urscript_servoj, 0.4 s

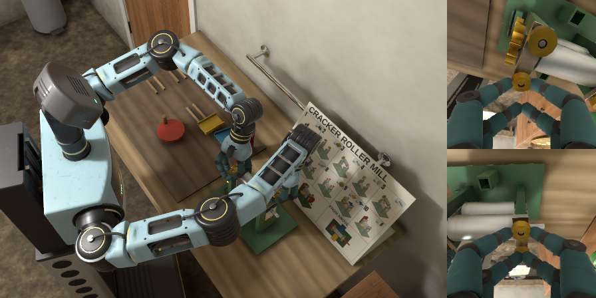R joints 102 12 -103 48 -69 109 -74, 535 -141 1016, -32 -12 -94, 35 -94 0, 20, tips 18 -18 130, 19 17 131, -19 7 127, -19 -5 127. L joints 110 13 -106 80 -49 79 11, 436 -36 1015, -26 -22 -94, 66 -76 0, 20, tips 18 18 130, 19 -18 131, -19 -6 127, -19 7 127. Torso joints 675. Base. Camera 244 -687 2119, 15 55 -82, 96 -26 -1
servoj([1.7872, 0.2086, -1.8051, 0.8436, -1.1984, 1.9089, -1.2970]) # right
rq_move(210) # right
set_thumb([0.018, -0.018, 0.130]) # right
set_index([0.019, 0.017, 0.131]) # right
set_middle([-0.019, 0.007, 0.127]) # right
set_ring([-0.019, -0.005, 0.127]) # right
servoj([1.9195, 0.2299, -1.8444, 1.4005, -0.8590, 1.3758, 0.1911]) # left
rq_move(210) # left
set_thumb([0.018, 0.018, 0.130]) # left
set_index([0.019, -0.018, 0.131]) # left
set_middle([-0.019, -0.006, 0.127]) # left
set_ring([-0.019, 0.007, 0.127]) # left
set_torso([0.675])
set_base([0.000, 0.000, 0.0000])

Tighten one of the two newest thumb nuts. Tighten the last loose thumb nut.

servoj([1.8007, 0.3873, -1.8014, 0.9893, -0.9852, 1.6914, -0.3541]) # right
rq_move(244) # right
set_thumb([0.018, -0.007, 0.126]) # right
set_index([0.019, 0.002, 0.125]) # right
set_middle([-0.019, 0.002, 0.125]) # right
set_ring([-0.019, -0.001, 0.125]) # right
servoj([1.8418, 0.0210, -1.7703, 1.1352, -0.9898, 1.7498, -0.7407]) # left
rq_move(243) # left
set_thumb([0.018, 0.007, 0.127]) # left
set_index([0.019, -0.001, 0.124]) # left
set_middle([-0.019, -0.001, 0.124]) # left
set_ring([-0.019, 0.003, 0.126]) # left
